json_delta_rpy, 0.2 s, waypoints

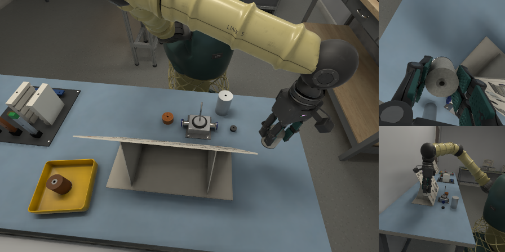R 781 -93 1056, 1 -1 -100, -2 -100 1, 43. Base. Camera 969 -422 1504, -52 19 -83, 31 95 3

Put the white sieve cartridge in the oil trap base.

{"arm": {"position": {"x": -43.0, "y": -22.7, "z": 20.7}, "rotation": {"roll": 0.5, "pitch": 0.9, "yaw": 0.4}, "grip": 0.30}, "base": {"forward": 0.3, "left": 0.0, "turn_left": 0.0}}
